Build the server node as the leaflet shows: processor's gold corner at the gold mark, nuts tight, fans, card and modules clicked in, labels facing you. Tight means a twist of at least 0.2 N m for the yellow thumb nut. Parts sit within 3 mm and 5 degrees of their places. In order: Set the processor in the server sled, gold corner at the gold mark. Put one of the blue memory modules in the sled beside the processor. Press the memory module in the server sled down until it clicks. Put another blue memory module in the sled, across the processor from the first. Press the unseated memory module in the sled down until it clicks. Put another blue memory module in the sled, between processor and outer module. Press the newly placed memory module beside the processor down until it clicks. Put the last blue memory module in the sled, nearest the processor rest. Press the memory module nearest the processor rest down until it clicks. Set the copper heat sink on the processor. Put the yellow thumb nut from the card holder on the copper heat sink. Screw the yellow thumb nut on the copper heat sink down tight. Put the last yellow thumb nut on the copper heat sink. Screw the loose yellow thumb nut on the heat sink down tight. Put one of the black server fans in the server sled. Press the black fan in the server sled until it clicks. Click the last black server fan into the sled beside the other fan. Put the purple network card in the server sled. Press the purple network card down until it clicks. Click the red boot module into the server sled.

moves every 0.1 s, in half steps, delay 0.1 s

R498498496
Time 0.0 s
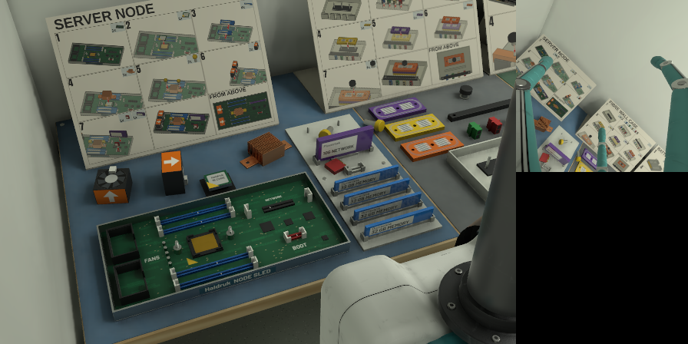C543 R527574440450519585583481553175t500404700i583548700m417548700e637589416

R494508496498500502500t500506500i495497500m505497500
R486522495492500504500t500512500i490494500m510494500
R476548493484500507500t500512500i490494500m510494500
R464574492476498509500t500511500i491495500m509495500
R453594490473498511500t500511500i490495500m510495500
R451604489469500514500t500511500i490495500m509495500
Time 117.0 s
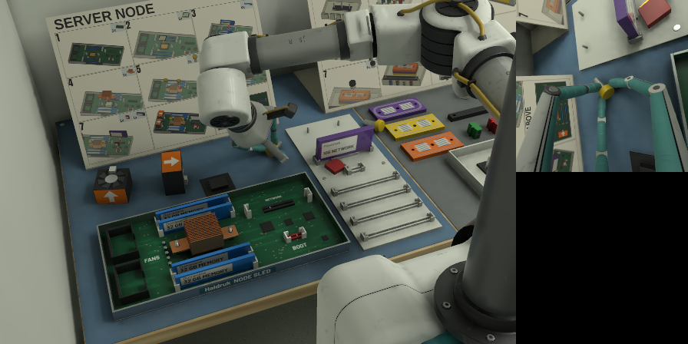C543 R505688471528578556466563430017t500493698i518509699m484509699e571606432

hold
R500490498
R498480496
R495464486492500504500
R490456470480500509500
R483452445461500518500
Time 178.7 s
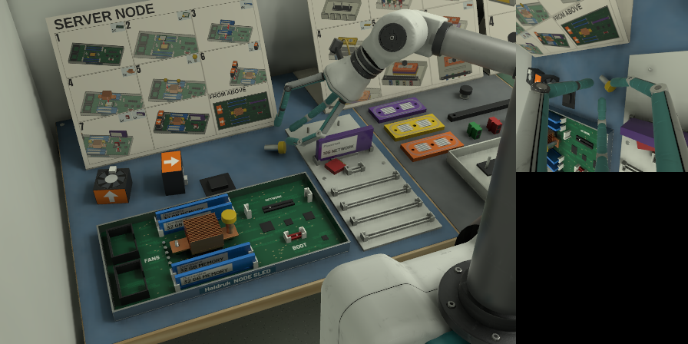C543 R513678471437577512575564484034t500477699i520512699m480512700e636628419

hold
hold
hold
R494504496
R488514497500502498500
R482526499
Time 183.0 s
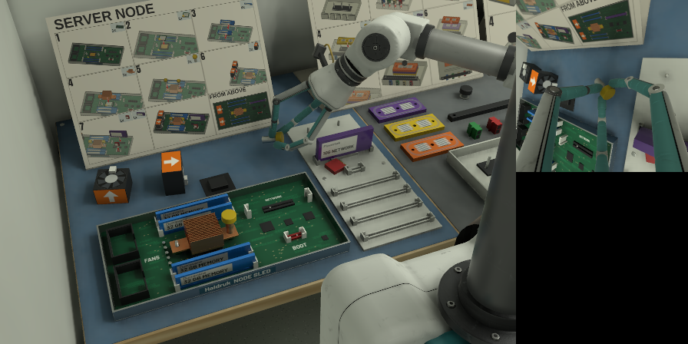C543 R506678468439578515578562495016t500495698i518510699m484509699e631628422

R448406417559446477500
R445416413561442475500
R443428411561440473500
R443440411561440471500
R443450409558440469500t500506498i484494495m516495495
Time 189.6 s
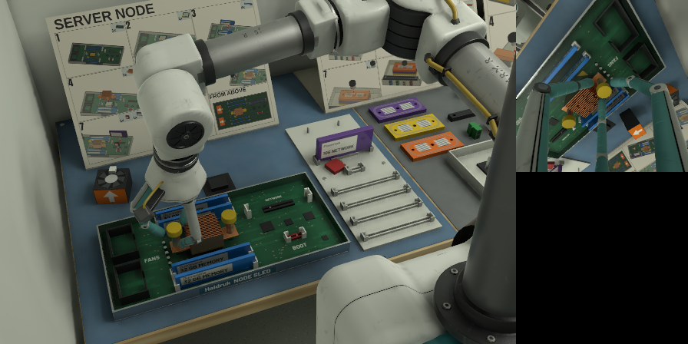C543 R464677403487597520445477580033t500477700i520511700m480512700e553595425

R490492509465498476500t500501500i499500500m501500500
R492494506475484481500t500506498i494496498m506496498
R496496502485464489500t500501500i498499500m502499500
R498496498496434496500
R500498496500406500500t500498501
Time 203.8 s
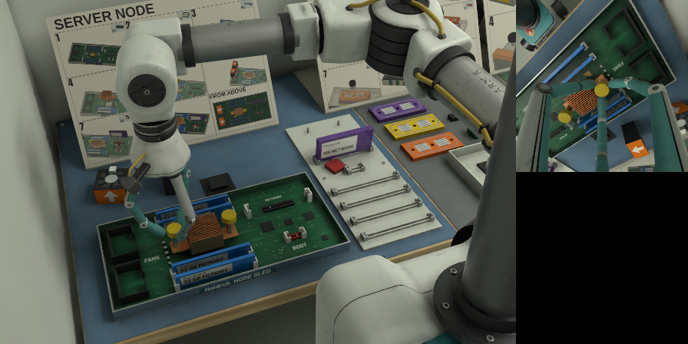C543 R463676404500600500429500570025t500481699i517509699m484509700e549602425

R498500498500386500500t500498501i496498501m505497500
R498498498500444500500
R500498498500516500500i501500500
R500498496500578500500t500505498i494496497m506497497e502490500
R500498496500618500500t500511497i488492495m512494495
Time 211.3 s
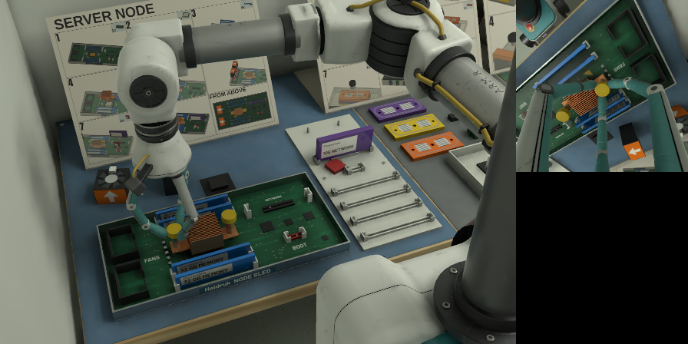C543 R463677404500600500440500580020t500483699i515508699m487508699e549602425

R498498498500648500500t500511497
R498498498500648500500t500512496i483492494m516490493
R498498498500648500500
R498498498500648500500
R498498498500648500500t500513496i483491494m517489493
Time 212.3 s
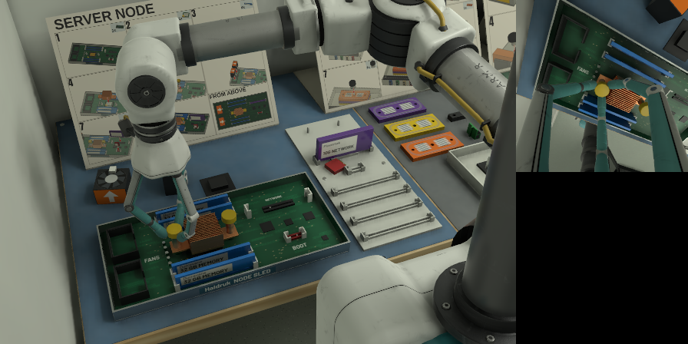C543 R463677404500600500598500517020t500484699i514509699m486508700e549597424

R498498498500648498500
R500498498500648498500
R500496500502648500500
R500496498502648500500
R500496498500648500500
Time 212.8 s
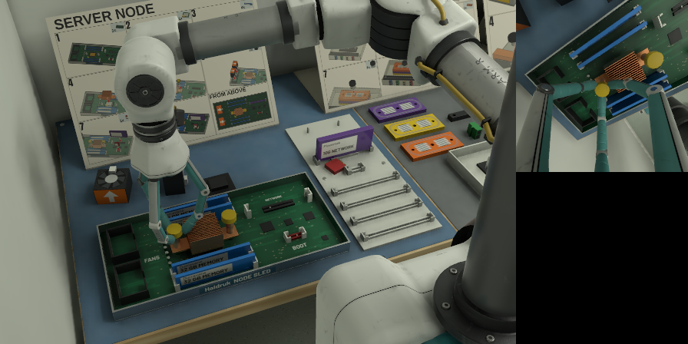C543 R463677404500600499566499425020t500484699i514509699m486508700e549593423

R500498498500648500500e502474494
R500496498500648500500
R500496498500648500500
R500496498500648500500i483490493m519489492
R500498498500648500500
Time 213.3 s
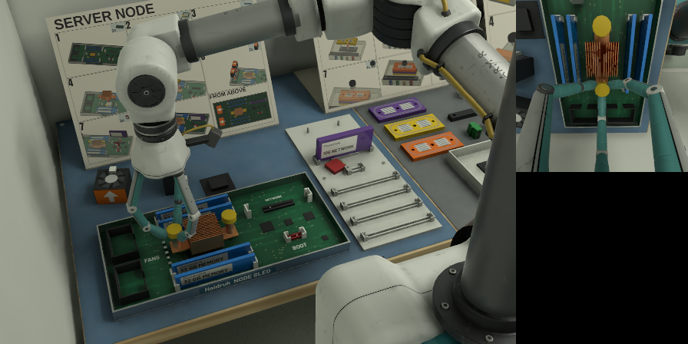C543 R463677404500600500471499404020t500484699i514509699m486508700e549588422

R500496498500640500500
R500496498500602500500
R500496498500558500500
hold
hold
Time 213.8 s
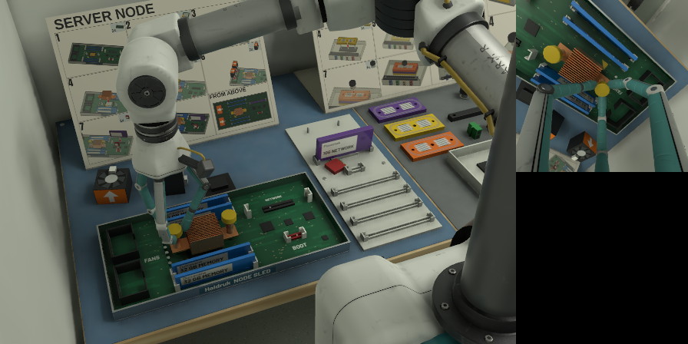C543 R463677404499600500410499457020t500484699i515509699m486508700e549584420

hold
hold
R500496496500484500500t500506498i491495497m509494496
R500496496500464500500t500501500i499500500m500500501
R500496498500426500500t500499500i501500500m499501500
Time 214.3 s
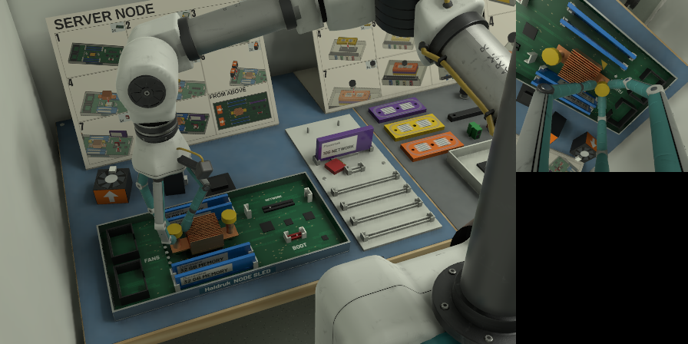C543 R463677404499600500410499456021t500483699i515509699m486508700e549584420

R500498498500392500500t500499500i502500500m499501500
R498498498500368500500t500498500i502500500m499501499
R498500498500358500500i502501500
R500500496502354500500m500501500
R500498496502352500500m498502500
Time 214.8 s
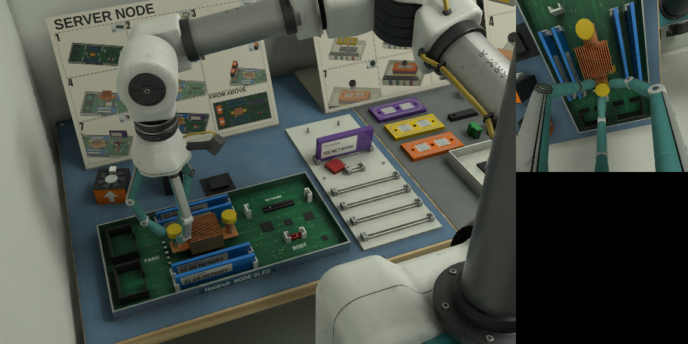C543 R463676404499600499466499406026t500481699i517511700m483509700e549588422

R500498496502352500500t500499500
R498498498502352500500m499501500e498520504
R498498498500354500500
R498498498500352500500
R498498496500352500500
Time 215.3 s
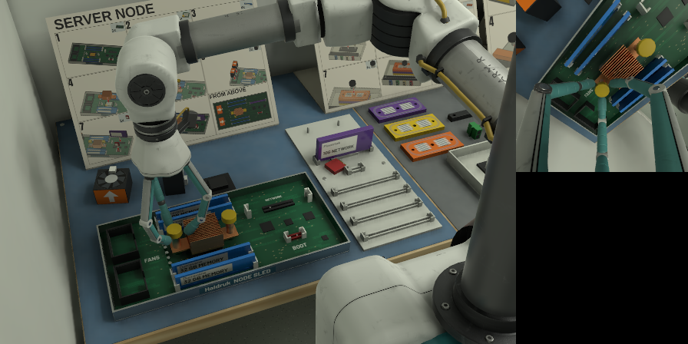C543 R463677404500600499562499422029t500480699i518511700m482511700e549593423

R500498496500352500500
R500500498502352500500
R498498498502352500500
R498498498500352500500
R498498496500354500500
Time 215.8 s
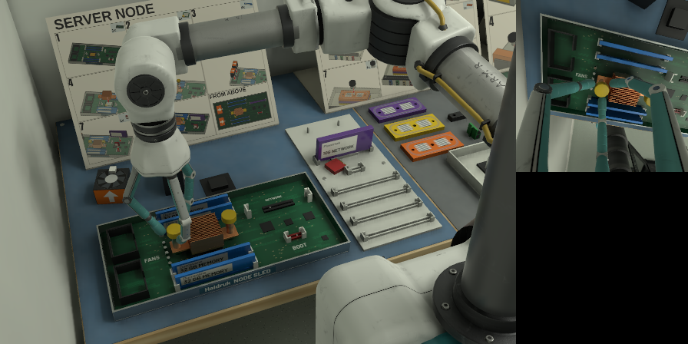C543 R463676404500600500599500513029t500480699i518511700m482511700e549597424

R500498496500354500500e500512502
R500498498500352500500
R500500498500352500500
R500500498500352500500
R498500498500352500500
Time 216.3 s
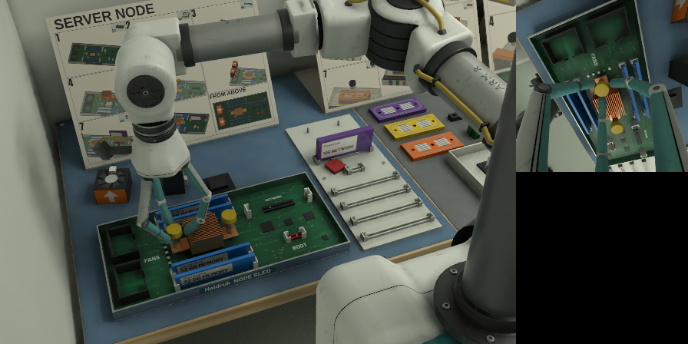C543 R463677404500600500541500591029t500480699i518511700m482511700e549599425

R500498498500352500500
R500498498500352500500
R500498496500352500500
R500498496500352500500
R498498498500354500500
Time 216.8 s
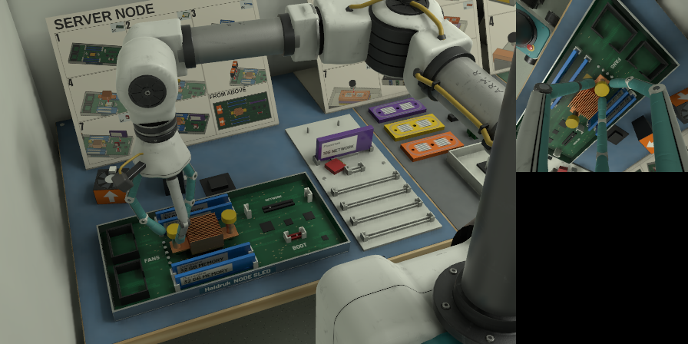C543 R463677404500600500444500583029t500480699i518511700m482511700e549602425

R498498498500354500500
R498498498500364500500t500502500i498498500m503498500
R500498496500414500500t500504500i496497500m505497500
R500500496500478500500t500504500i496497500e500496500
R500500496502548500500t500501500i495497500m505497500
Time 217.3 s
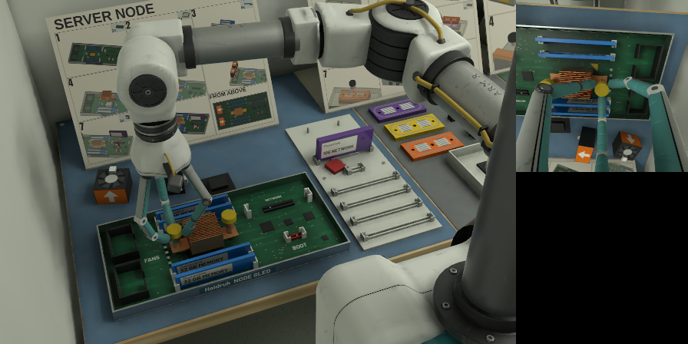C543 R463676404499600500401500512024t500482699i516509700m485509700e549604425

R498500498502600500500t500505498i493496497m508495497
R498500496500628500500t500515494i480489491m520487491
R500500498500642500500t500525490i468484485m531480484
R500498498500644500500i469486486m529480485
R498498498500646500500t500518494i475490490m523483489
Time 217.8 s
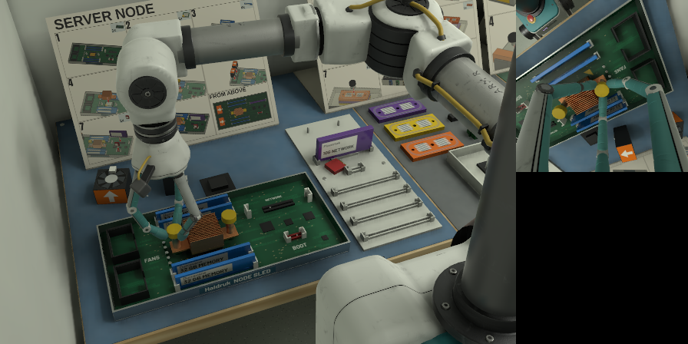C543 R463677404500600500432500573019t500484698i515506699m487510699e549602425

R498498498500646500500
R498498498500648500500t500517494m522482489
R500498498500648500500
R500498498500648500500
R500498498500646500500e500486498
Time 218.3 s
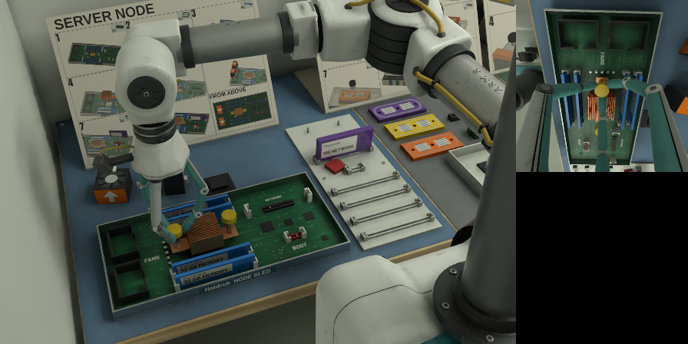C543 R463677404500600500526500596019t500484698i514507699m487509699e549601425

R500498498500646500500i475491490
R498498498500646500500
R498498498500648500500
R498498498500648500500
R500498496500648500500
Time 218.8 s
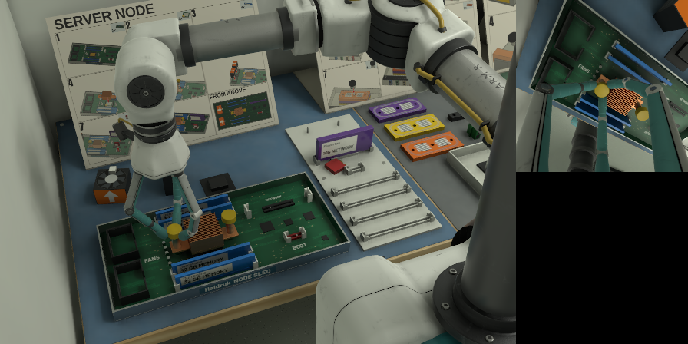C543 R463677404500600500596500529019t500484698i514507699m486509699e549598424

R500498496500646500500i475491490m523481488
R500498496500646500500e500480496
R498498496500646500500
R498496496500648500500
R498498498500648500500
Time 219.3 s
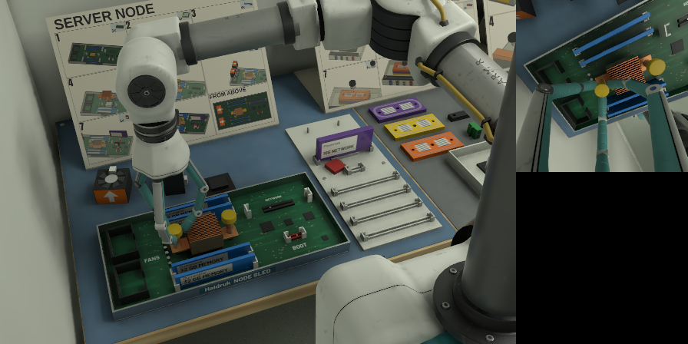C543 R463677404500600499575500434019t500484698i514507699m487509699e549594424

R498498498500640500500i474492490
R500498498500602498500t500520493i470492488m524478487
R500496498500558498500t500522492i465491486m526474485
Rt500525490i461491483m528471482
Ri461492483
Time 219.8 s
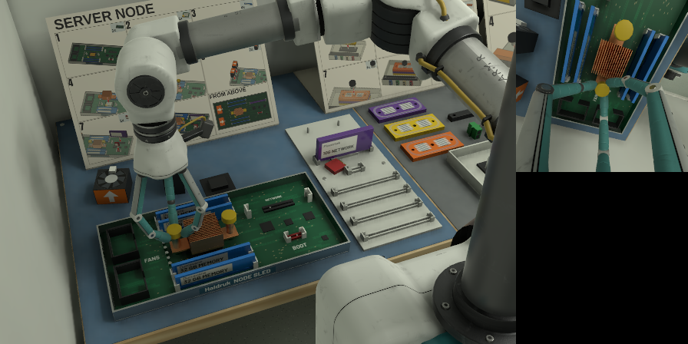C543 R463677404500600499511499401019t500484698i516505699m489511699e549591423

Rt500525491i460493483m527470483
hold
R500496498500512500500i460493483m526469482
R500496498500526500500
R500496498502538500500i460494483m526468482
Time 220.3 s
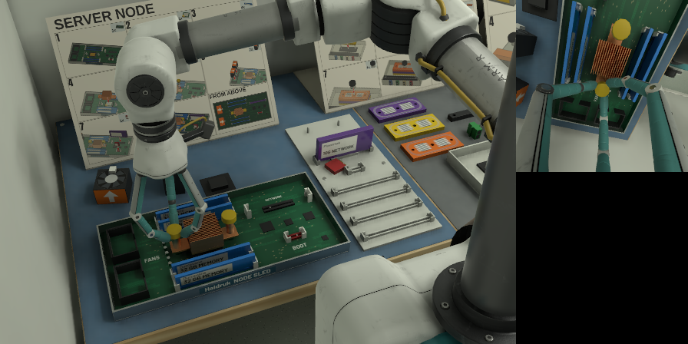C543 R463677404500600499508499400019t500484698i515505699m489511699e549591423

R500496496502540500500
R500496496502532500500i459495483m526467482
R500496498500520500500
Rt501525491i459496483m525466482
hold
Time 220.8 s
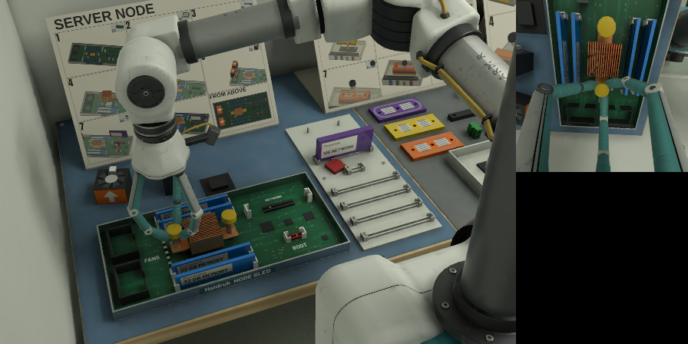C543 R463677404500600499487500401019t500484698i514505699m488511699e549590423

R498498498t501525491i460497484m525464482
hold
R498496498t501519494i472491489m523476487
R496484504t500506498i490499497m507490497
R495470514500500500500t500499500i501500500m499500500
R490460547502494502500t500499500i501501500m498500500
R486454583502488502500t500499500i498499499m500499499
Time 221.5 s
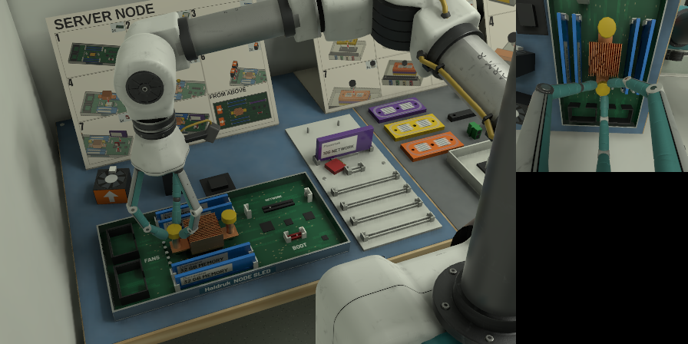C543 R463675405500600499487499401023t500484698i518508700m487512700e549590422

R484462615502480502500t500499500i498499499
R481470631500476500500t500493501i505504500m493502500
R479474639502474502500t500487501i510507500m488504500
R479476639502474502500t500484501i513509500m485506500
R481482635502474502500i509507500m489504500
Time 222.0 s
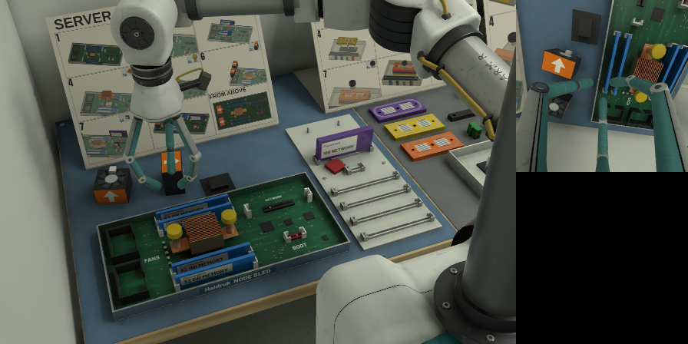C543 R459668429499600499501499400039t500473699i522512699m479514699e549591423

R483492625502478502500
R487506593504482502500
R491520557
R495518524
R498510508502498500500
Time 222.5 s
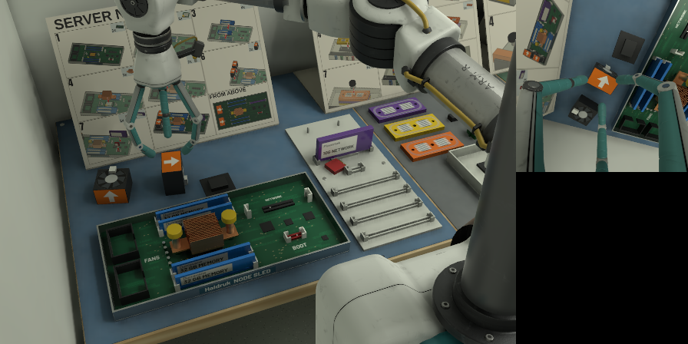C543 R456669449498600500514500401055t500466699i529517699m471517699e543596421

hold
hold
hold
R498508498
R498518498500500498500
R498532498500500496500
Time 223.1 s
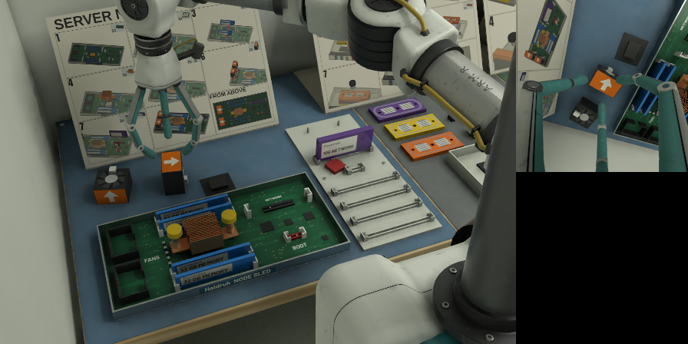C543 R456670450498600500515501401055t500466699i529517699m471517699e542597421

R498540498
R498542498500500496500
R498536498
R498526496
R500518496
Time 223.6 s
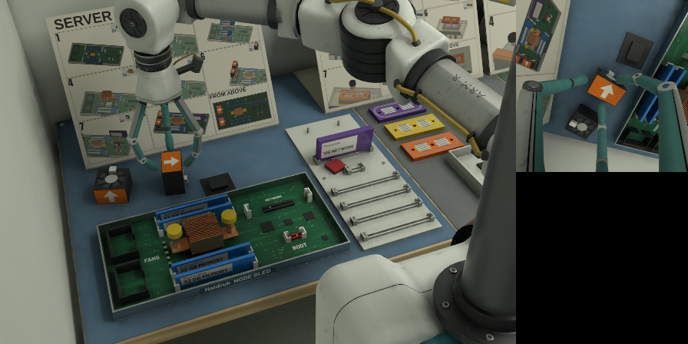C543 R456678451501600500515500401055t500466699i529517699m471517699e540601420

hold
hold
hold
Rt500502500i499499500m502499500
Rt500508500i494496500m507496500
Rt500512500i491494500m510494500
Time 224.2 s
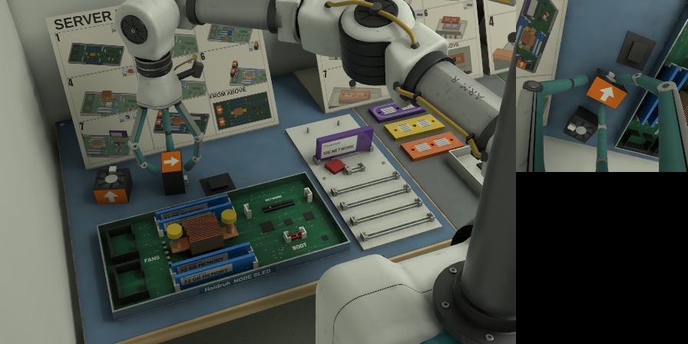C543 R456680450501600500515500401053t500467699i529517699m471517699e540602420

Rt500501500i499499500m502499500
Rt500504498i492496498m507496498
Rt500510496i484492495m515492495
Rt500516495i479488493m520488493
Rt500514497
Rm520490494
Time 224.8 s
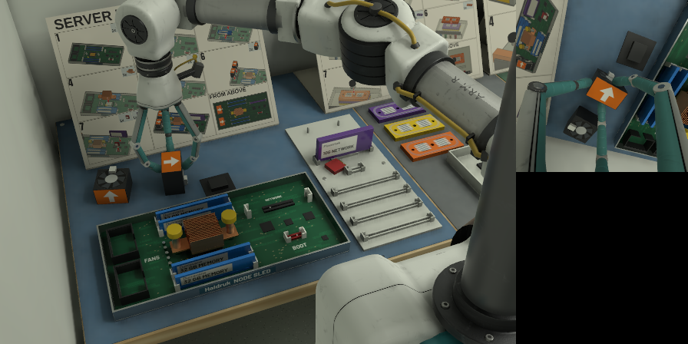C543 R456680451501600500515500401039t500475698i523513699m477512699e540602420

Rt500512497i481490494
hold
hold
R498490496
R498482496
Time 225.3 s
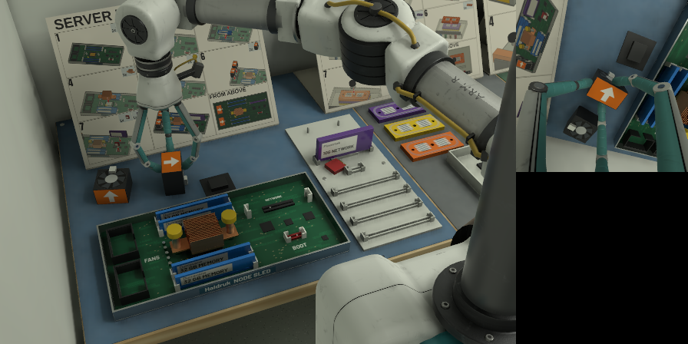C543 R456680450501600500515500401038t500476698i523513699m478512699e540602420

R496468492
R493456482
R482446457500496500500
R470444427500490500500
R459450400500486500500
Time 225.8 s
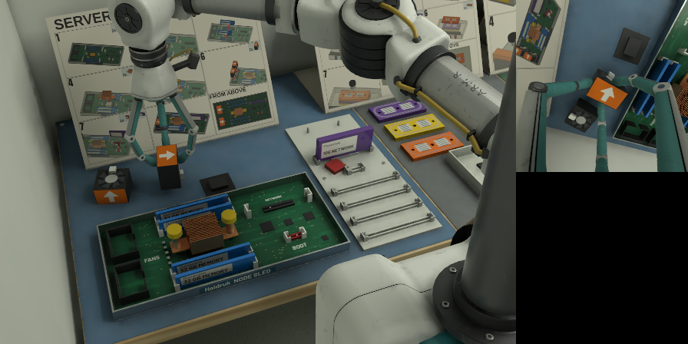C543 R454673447500600500515500401038t500476698i523513699m478512699e540599420

R452458384500484500500
R447470375498482500500
R447480373498482500500i480491494m520491494
R447494373498482500500
R450506378498484500500e454494464
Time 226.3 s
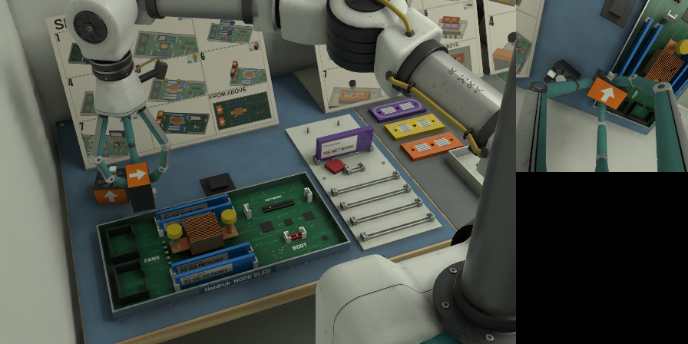C543 R445666424500600500527499404038t500476698i523513699m478513699e534594415

R459520404498486500500e458504470
R473528435e469510480
R486524467e488518493
R495514484
hold
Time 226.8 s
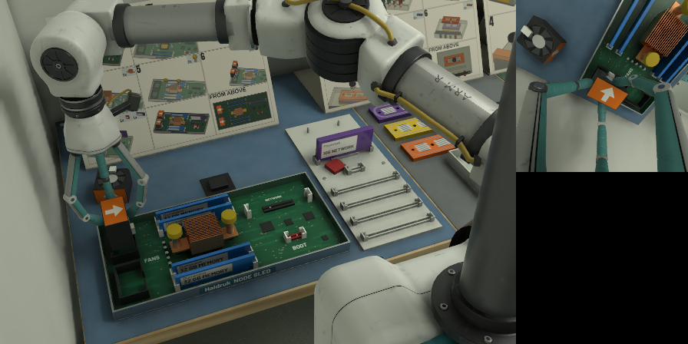C543 R438670409501600499534499406038t500476698i523513699m478513699e527594410

hold
Rm521492493
hold
hold
Ri479490493
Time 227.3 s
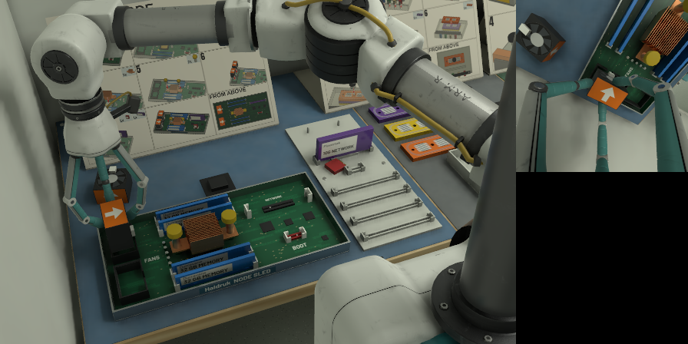C543 R438671409500600499534499406038t500476698i523513699m478513699e527594410

R502496500502500500500
hold
hold
R502498498
R502498498
Rt500510497i478491493
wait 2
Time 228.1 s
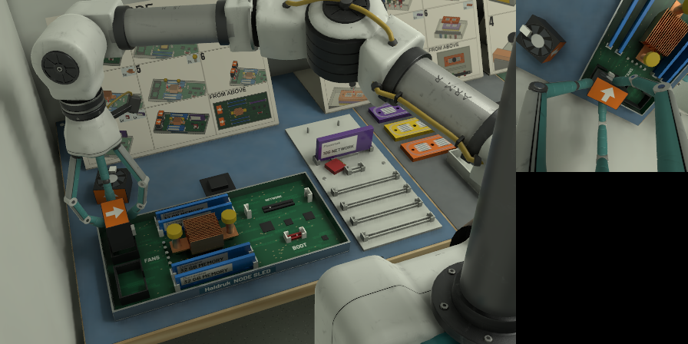C543 R438671409500600499534499406038t500476698i523513699m478513699e527594410

hold
R500500500498500500500
R500502500498502498500
R500506500
R500512498
R500514498498500500500
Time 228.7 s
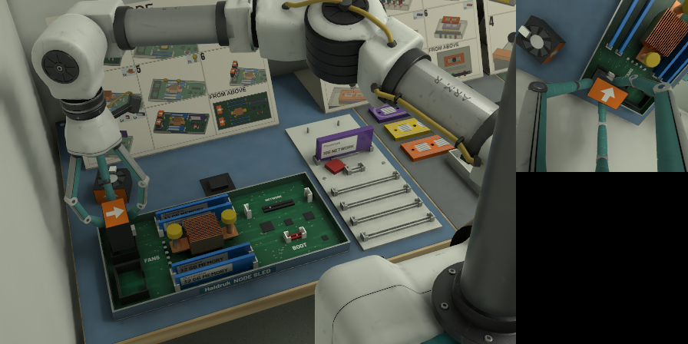C543 R438671409501600498533498406038t500476698i523514699m478513699e527595410

R500516498
R500516498
R500512498
R500508498
hold
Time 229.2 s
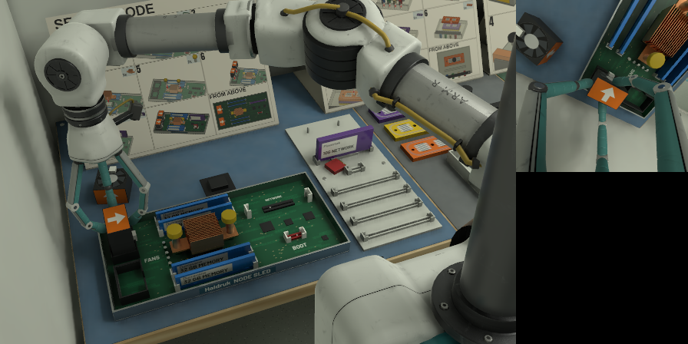C543 R438675409501600497533497406038t500476697i523514699m478513699e527597411

hold
Rt500509498i477492493m522491493
hold
hold
R502500498t500519494i466485486m534485486
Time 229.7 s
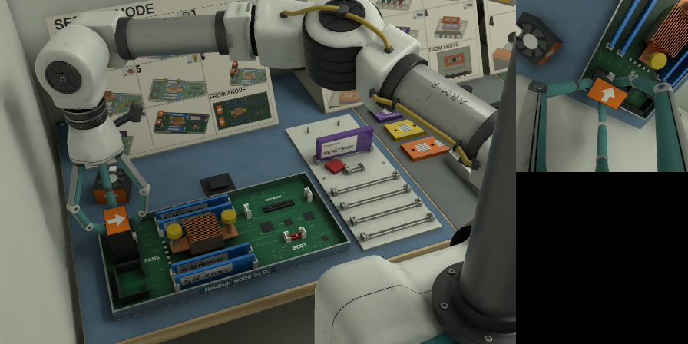C543 R438676409501600498533497406038t500476698i523514699m478513699e527597411

R502502498t500530489i454477477m546478477
R502506498t500531489i453477477m547477477
R500510498i452477476m547477476
R500514498t500528490
R500516496
